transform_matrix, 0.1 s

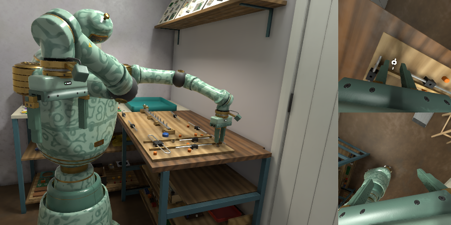R 412 -390 271, 0 0 -100, 0 -100 0, 110. L 596 380 57, 0 0 -100, -46 -89 0, 28. Base. Camera 837 -732 440, -42 88 -23, 90 44 6
right matrix: 1.000 0.000 0.001 0.412 0.000 -1.000 -0.001 -0.390 0.001 0.001 -1.000 0.271; gripper: 0.110
left matrix: 0.888 -0.459 0.003 0.596 -0.459 -0.888 0.001 0.380 0.002 -0.002 -1.000 0.057; gripper: 0.028
base: 0.000 0.000 0.000

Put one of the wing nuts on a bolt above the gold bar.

left matrix: 0.888 -0.460 0.002 0.592 -0.460 -0.888 0.001 0.382 0.001 -0.001 -1.000 0.039
base: 0.000 0.000 -0.001
